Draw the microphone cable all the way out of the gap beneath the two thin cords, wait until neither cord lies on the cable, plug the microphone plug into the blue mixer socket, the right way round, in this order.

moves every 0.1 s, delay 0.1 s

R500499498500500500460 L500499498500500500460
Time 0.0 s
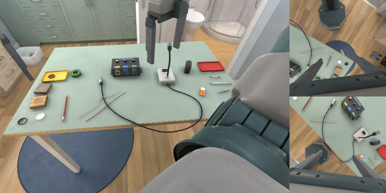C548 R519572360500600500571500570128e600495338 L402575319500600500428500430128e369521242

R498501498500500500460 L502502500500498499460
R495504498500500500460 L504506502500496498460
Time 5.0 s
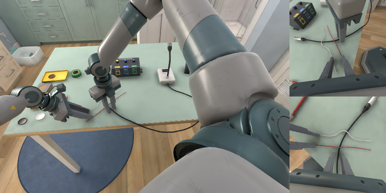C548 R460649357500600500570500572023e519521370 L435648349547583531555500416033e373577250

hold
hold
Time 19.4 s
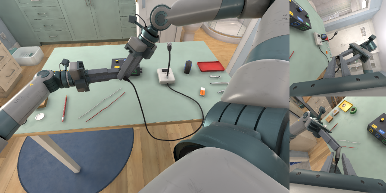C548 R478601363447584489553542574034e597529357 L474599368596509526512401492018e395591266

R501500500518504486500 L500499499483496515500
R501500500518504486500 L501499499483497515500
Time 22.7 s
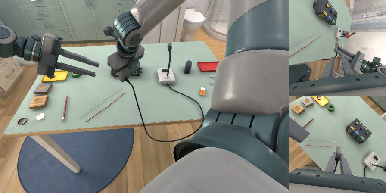C548 R478610371483593532576492565018e560500361 L454586357582553521544418535030e377549260

R497539538495524502500e477529518 Le496496494
R496539537495524502500e477530517
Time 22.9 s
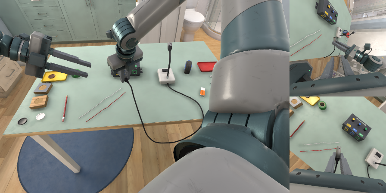C548 R478617378487594531584494554018e556504364 L450584353582553520545418535030e374548256

R496538537496524502500 L500498498
R496537536496523502500
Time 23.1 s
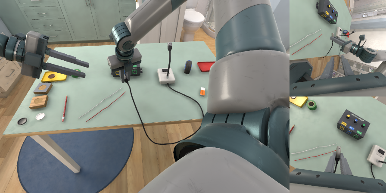C548 R478623385491595529591496542018e552508367 L449583352582553520545418535030e373547255

R496536535496522502500
R496532532496518502500
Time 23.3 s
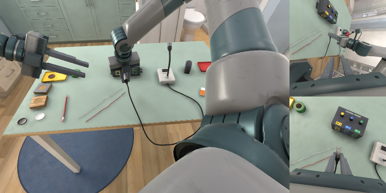C548 R477630391494596528596498528018e548513369 L449583352582553520545418535030e373546255

R497526530497514501500
R497518525499509501500
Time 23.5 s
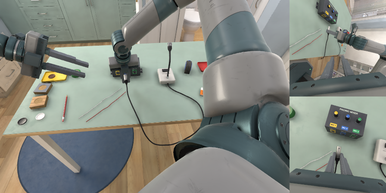C548 R476637397496597526599499517018e545518371 L449583352582553520545418535030e373546255

R498511520
R499505513
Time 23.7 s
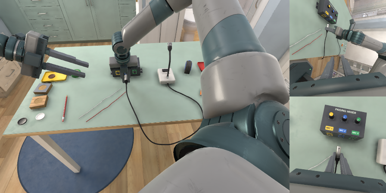C548 R476641402498597524599500510018e542521372 L449583352582553520545418535030e373546255

R499501507
R500500503
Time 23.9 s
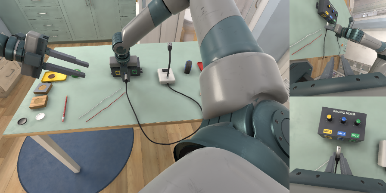C548 R476642405498597525600500509018e541522372 L449583352582553520545418535030e374546255

R500499501500500500500
hold
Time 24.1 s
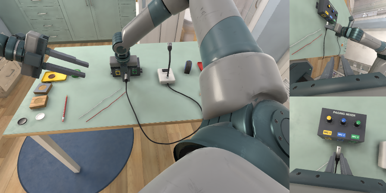C548 R475642406498597525600500509018e541523373 L449583352582553520545418535030e373546255

hold
hold
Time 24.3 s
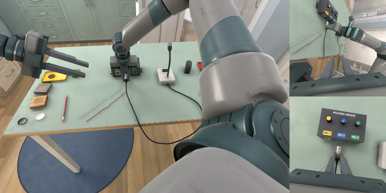C548 R475642406498597524600500509018e541523373 L449583352582553520545418535030e373546255

R500499498
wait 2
R500499503501500496500
R500499507501500492500
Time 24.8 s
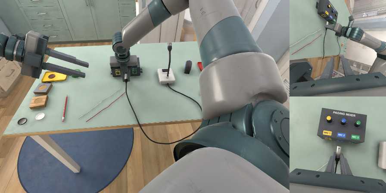C548 R475643406498597524600500509018e541523373 L449583352582553520545418535030e373546255

R500499510
R499498510
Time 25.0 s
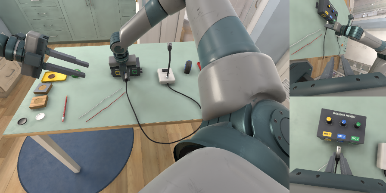C548 R475643408503597525599495509018e538523373 L449583352582553520545418535030e373546255

R500498508
R501498505
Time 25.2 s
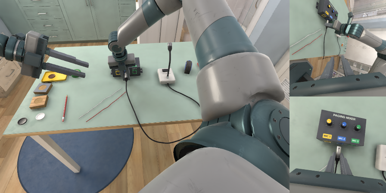C548 R475643410505597525599493509018e536523372 L449583352582553520545418535030e374546255

R501498503
R500498502
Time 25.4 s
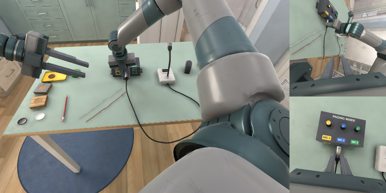C548 R475643411504597525599493509018e536523373 L449583352582553520545418535030e373546255

R499499502
R499499502
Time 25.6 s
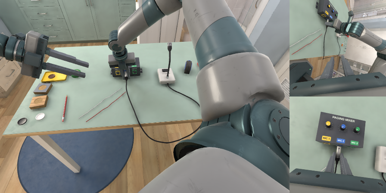C548 R475643411504597525599493509018e536523373 L449583352582553520545418535030e373546255

R499499504
R500498504
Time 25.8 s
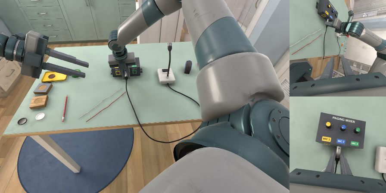C548 R475643412504597525599493509018e535524373 L449583352582553520545418535030e374546255

R500498503
hold
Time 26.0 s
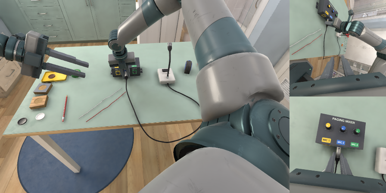C548 R475643413504597525599493509018e535524373 L449583352582553520545418535030e373546255

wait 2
R500498503
R500498506
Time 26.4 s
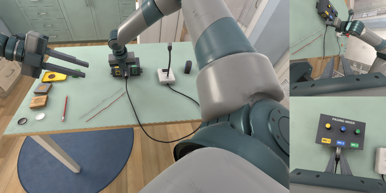C548 R475643413504597525599493509018e535524373 L449583352582553520545418535030e374546255

R499498508
R499498509
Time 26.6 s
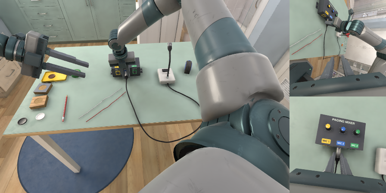C548 R475643414504597525599493509018e535525373 L449583352582553520545418535030e374546255

R499498508
R499498509502500500500
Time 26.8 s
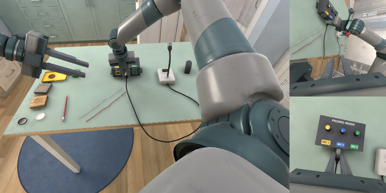C548 R475643415505597524599493509018e535525373 L449583352582553520545418535030e374547256

R499499509
R499499509
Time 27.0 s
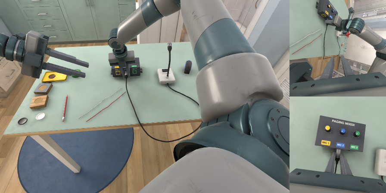C548 R475643416505597524599493509018e535526374 L449583352582553520545418535030e374547256

R499498506502500500500
R500498505
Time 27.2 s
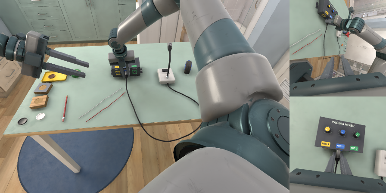C548 R475643416505597524599493509018e534526374 L449583352582553520545418535030e374547256

R500498501
R500498498
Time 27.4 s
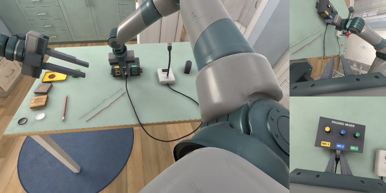C548 R475643416505597524599493509018e534526374 L449583352582553520545418535030e374547256

R501498496
R501498495
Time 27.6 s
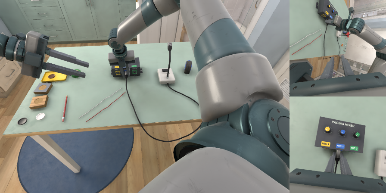C548 R475643416505597525599493509018e535525373 L449583352582553520545418536030e374547255

hold
hold
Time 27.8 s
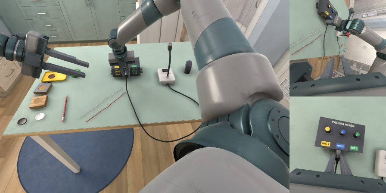C548 R475643415505597525599493509018e535525373 L449583352582553520545418536030e374546255

hold
R500498497500500500521
R500496498500500500522
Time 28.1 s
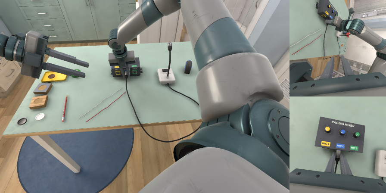C548 R475643415505597526599493509018e535525372 L449583352582553520545418536030e374546255

R500486497
R499474494
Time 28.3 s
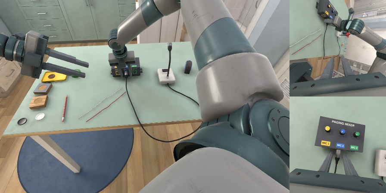C548 R475643415505597526599493509040e535525373 L449583352582553520545418535030e373546255

R499458488
R499445483
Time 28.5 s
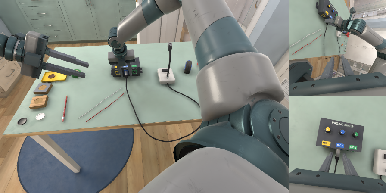C548 R475639415504597526599493509040e536523372 L449583352582553520545418535030e373546255

R499437480
R500437479
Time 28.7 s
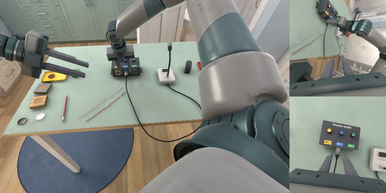C548 R475631412504597526599493509040e538517371 L449583352582553520545418536030e374546255

R501449482
R501463487
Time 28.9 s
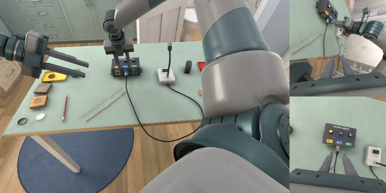C548 R474620409504596526599493509040e541511368 L449583352582553520545418535030e373547255

R501480493
hold
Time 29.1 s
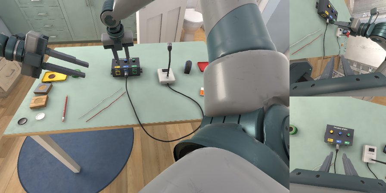C548 R475612407504597526599493509040e544506366 L449583352582553520545418535030e373547255

hold
hold
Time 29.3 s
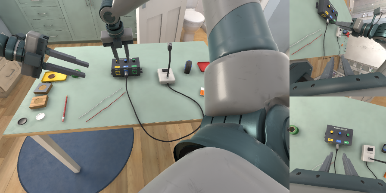C548 R475611406504597526599493509040e544506366 L449583352582553520545418535030e374547255

hold
hold
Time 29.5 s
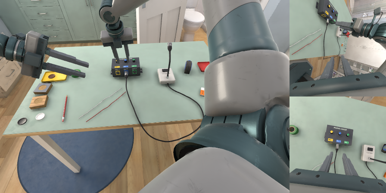C548 R475611406505597526599493509040e544506366 L449583352582553520545418535030e374547255

hold
hold
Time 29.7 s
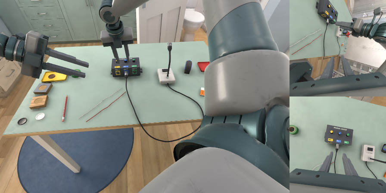C548 R475611406505597526599493509040e544506366 L449583352582553520545418535030e374546255

hold
hold
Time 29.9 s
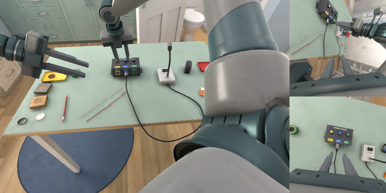C548 R475611406505597526599493509040e544506366 L449583352582553520545418535030e374546255

hold
hold
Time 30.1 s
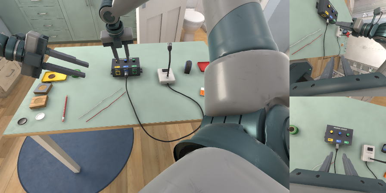C548 R475611406505597526599493509040e544506366 L449583352582553520545418535030e374546255

hold
hold
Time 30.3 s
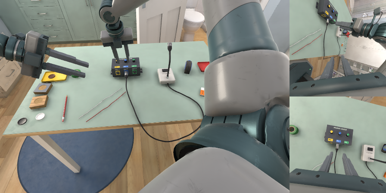C548 R475611406505597526599493509040e544506366 L449583352582553520545418535030e374546255

hold
hold
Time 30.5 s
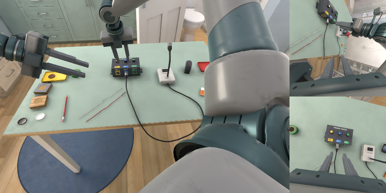C548 R475611406505597526599493509040e544506366 L449583352582553520545418535030e374546255

hold
hold
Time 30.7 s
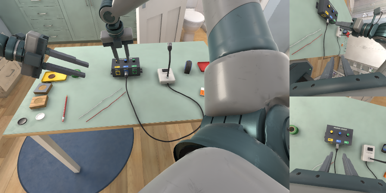C548 R475611406505597526599493509040e544506366 L449583352582553520545418535030e374546255

done
